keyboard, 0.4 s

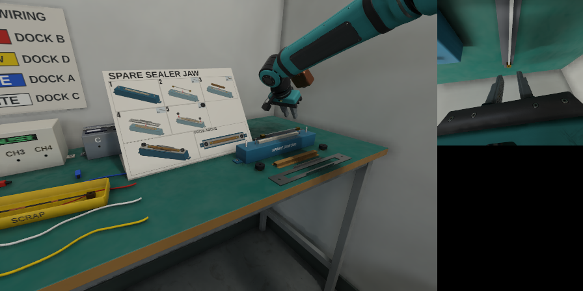R 294 194 824, 48 76 43, -67 0 75, 28. Camera 278, 0 37 93, 100 1 0

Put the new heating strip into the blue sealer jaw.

> d21 f25 w16 e7
